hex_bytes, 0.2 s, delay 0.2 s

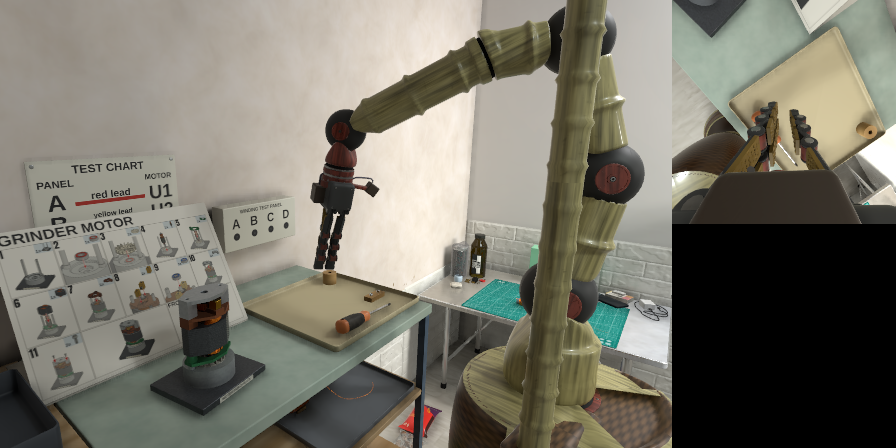R -28 275 868, -17 98 9, -31 -14 94, 16. Camera 440, 0 22 97, 100 0 0

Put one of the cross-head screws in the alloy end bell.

58D8D79118927B5627E00
